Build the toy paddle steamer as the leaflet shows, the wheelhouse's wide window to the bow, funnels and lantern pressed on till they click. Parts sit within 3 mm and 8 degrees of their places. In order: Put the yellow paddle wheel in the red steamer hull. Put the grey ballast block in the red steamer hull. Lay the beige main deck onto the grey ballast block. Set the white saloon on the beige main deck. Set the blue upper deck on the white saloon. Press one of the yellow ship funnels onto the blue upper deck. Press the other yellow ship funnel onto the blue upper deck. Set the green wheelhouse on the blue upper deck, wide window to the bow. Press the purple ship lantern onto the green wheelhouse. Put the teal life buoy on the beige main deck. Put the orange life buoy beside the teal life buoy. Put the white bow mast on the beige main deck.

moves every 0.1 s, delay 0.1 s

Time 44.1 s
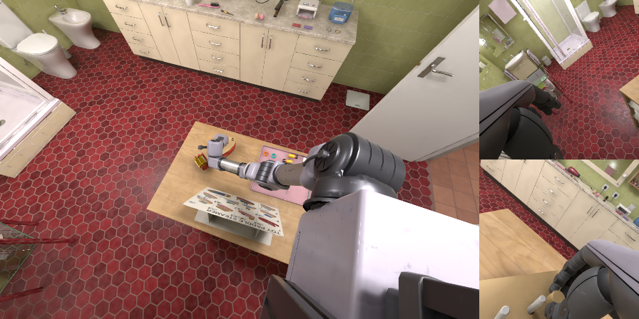C565 R472728376495600504515497599013t516531624i521558626m505559625r488543555l472540551e531649302 L458572174500600500593500465096t515512623i526395624m505394625r484394622l460398603e482559092 E431565

R500510500
R500506500t505536484i498479491m500484492
Rt504533486i498481492m500486493
Rt503529488i499483493m500488494
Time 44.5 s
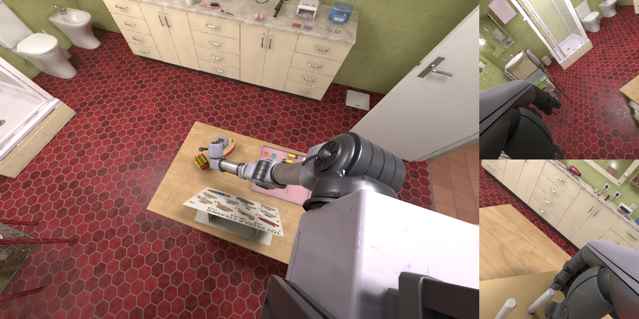C565 R472732376495600504515497599012t515531624i521558626m505559625r488543555l472540551e527648303 L458572174500600500593500465096t515512623i526395624m505394625r484394622l460398603e482559092 E431565

R501501499
hold
Rt503522492i499487495m500491495
Rt501508498i500495499m500497499
R500500499t500499500i500500499m500499500
Ri500500499m500501500
R500500500t500499500i500501500
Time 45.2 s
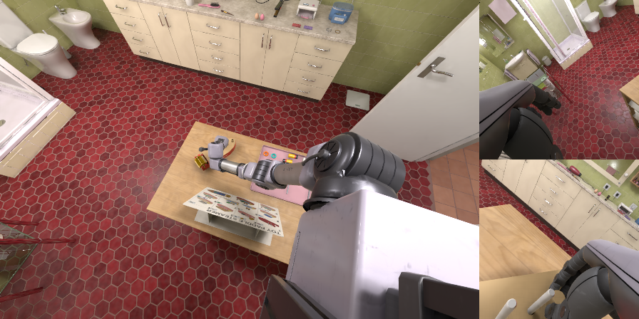C565 R472731376495600504515497599015t515530625i521559626m505560625r488543555l472540551e528648303 L458572174500600500593500465096t515512623i526395624m505394625r484394622l460398603e482559092 E431565

Rm500501500
Rt500498500i500502500m500503500
Rt500495499i501507499m500507499r500499503l500499502
Rt500493499i501509499m500508500r500499505l501498505
R500497500t500497500m500505501r500499506l501498506
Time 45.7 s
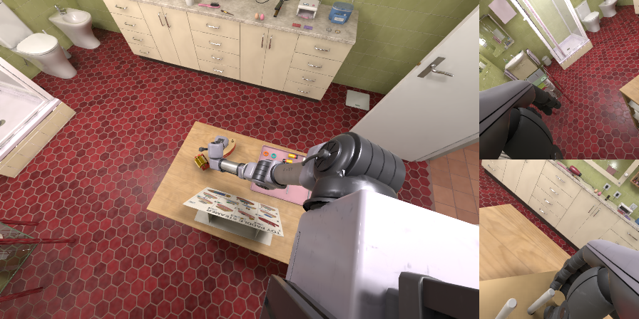C565 R472732376495600504515497599022t515526624i522563626m505564625r488542556l472540551e528648303 L458572174500600500593500465096t515512623i526395624m505394625r484394622l460398603e482559092 E431565

R500493500t500500501i500503500m500501501r500499506l500499505
R501484500t500502500r500499505l500500504
R500476500t500502500
R500471499r500499502
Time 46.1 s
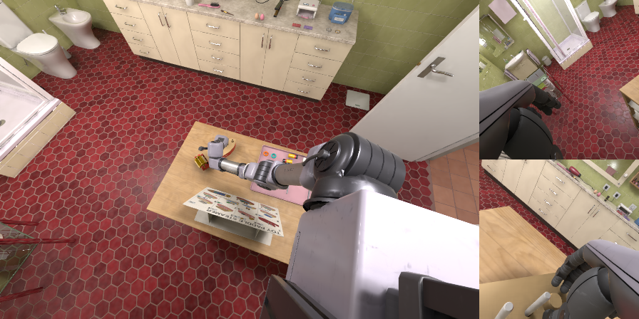C565 R472728376495600504515497599031t515524625i522570625m505569626r489541564l473538558e530649302 L458572174500600500593500465096t515512623i526395624m505394625r484394622l460398603e482559092 E431565

R500471499i500499500
R501476500
R500483501
R500491500
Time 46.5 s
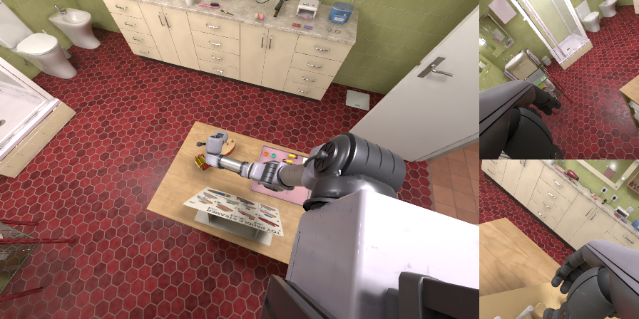C565 R472717376495600504515496599029t515525624i522569625m505569626r489540566l473538559e536651302 L458572174500600500593500465096t515512623i526395624m505394625r484394622l460398603e482559092 E431565

hold
hold
hold
B500499499
B499494489
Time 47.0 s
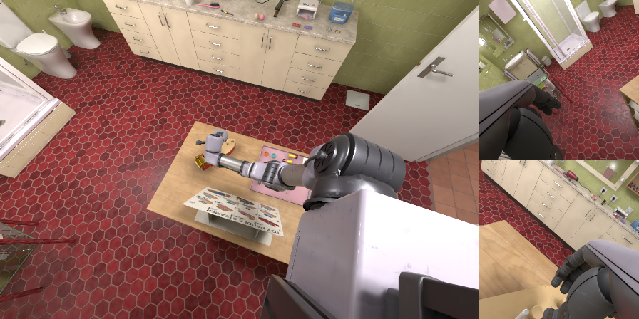C565 R472714376495600504515497599029t515525624i522569625m505569626r489540566l473538559e536651302 L458572174500600500593500465096t515512623i526395624m505394625r484394622l460398603e482559092 E431565

B498485472
B497475454
B496469444
B495468442
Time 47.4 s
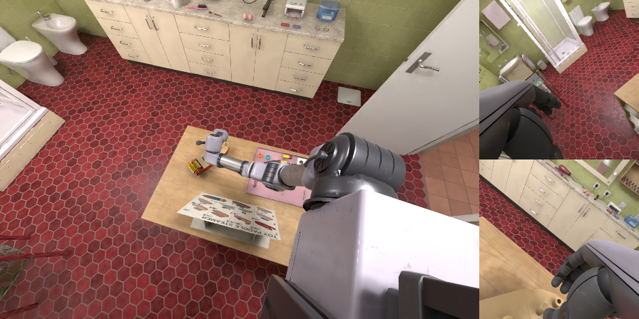C566 R473712377495600504517497599029t515525624i522569625m505569626r489540566l473538559e536648302 L455570176500600500593500463096t515512623i526395624m505394625r484394622l460398603e478557094 E431565

B495472449
B497481463
B499491482
hold
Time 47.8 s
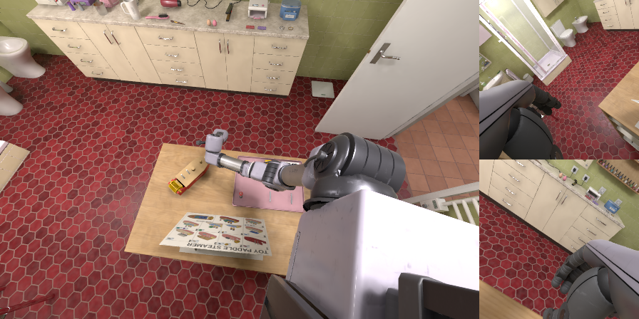C565 R473710376495600504517497599029t515525624i522569625m505569626r489540566l473538559e535646301 L454568175500600500593500463096t515512623i526395624m505394625r484394622l460398603e477554092 E431565

hold
hold
hold
hold
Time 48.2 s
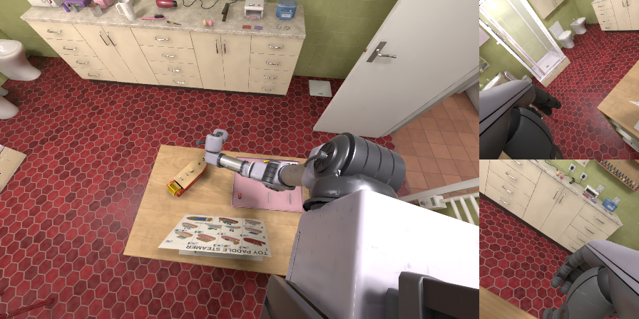C565 R467713375495600504513497599029t515525624i522569625m505569626r489540566l473538559e533649302 L457571173500600500594500467096t515512623i526395624m505394625r484394622l460398603e482558092 E431565

R503499499500497500500t500497500i500503500m500503500
R507499498499494500500t500494500i501506500m500506500
R514499497498489500500t500491500i501509500m500509500
R519499496497483500500t500489500i501510500m500511500
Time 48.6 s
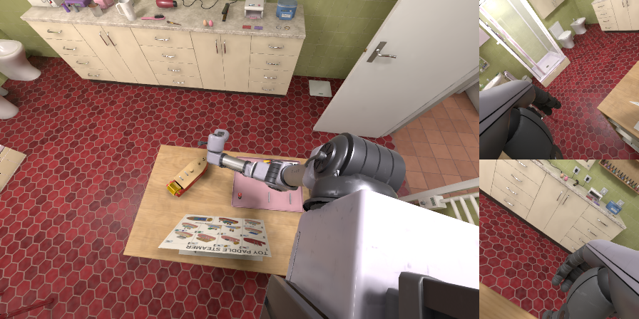C565 R469713374495600503507497600037t515521624i523573625m505573626r489540566l473538559e535650302 L457571173500600500594500466096t515512623i526395624m505394625r484394622l460398603e482558092 E431565

R526500495496478500500t500490500i501510500m500510500
R529500494495475500500
R531501494495473500500
R531501493495472501500
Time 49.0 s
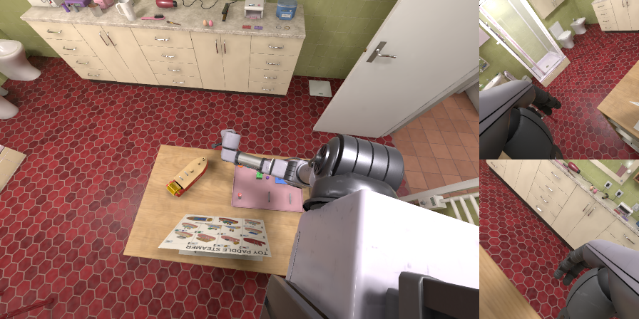C565 R479712372495600496475503597059t515510624i524584626m505584626r489540566l473538559e553649305 L457571173500600500594500466096t515512623i526395624m505394625r484394622l460398603e482558092 E431565

R531502493495472501500
R531502493495472500500
R531502493495472500500
R530503493495473501500
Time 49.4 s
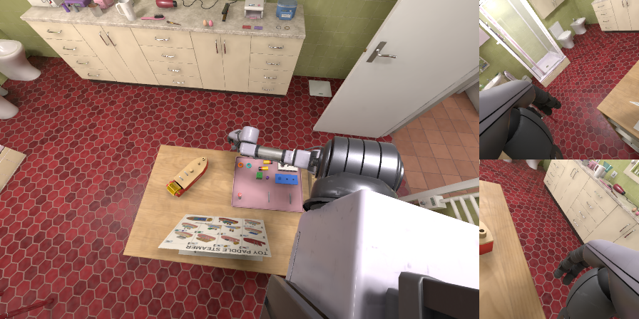C565 R492713369499599488439509579060t515510624i524584626m505584626r489540566l473538559e574642313 L457571173500600500594500466096t515512623i526395624m505394625r484394622l460398603e482558092 E431565

R531504494495472501500
R531504494494472500500
R531504494494472500500
R530505493495473500500
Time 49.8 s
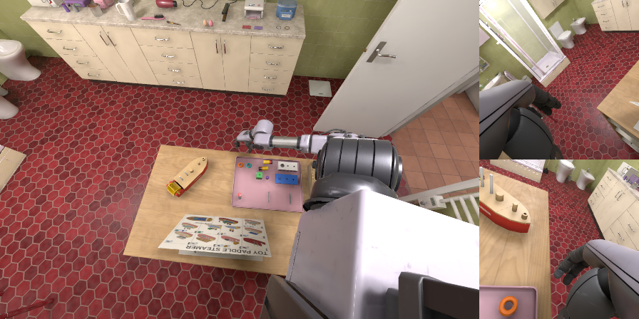C565 R505715366505598482413513548060t515510624i524584626m505584626r489540566l473538559e586630324 L457571173500600500594500466096t515512623i526395624m505394625r484394622l460398603e482558092 E431565

R531505493495473500500
R530505493495473500500
R529505494495473500500
R530506493494472499500
